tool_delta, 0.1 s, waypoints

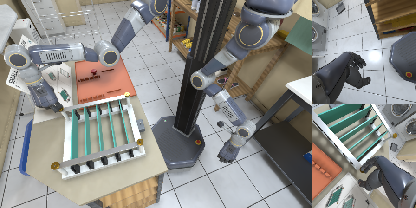R -440 540 462, -24 88 41, 45 48 -75, 28, tips 15 26 125, 24 69 125, 6 68 125, -10 40 66, -21 39 59. L 391 841 364, 26 91 33, 56 -42 71, 38, tips 15 -20 124, 21 -73 125, 4 -74 125, -12 -74 122, -28 -76 110. Base. Camera 1547, 1 77 64, 100 -1 0

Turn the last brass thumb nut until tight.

R496500500500484471501t500500499i500500500m500501500r500500500l500501499 L500500500501500500501t500500500i500500501m500500500r500500500l500500500 B500500500
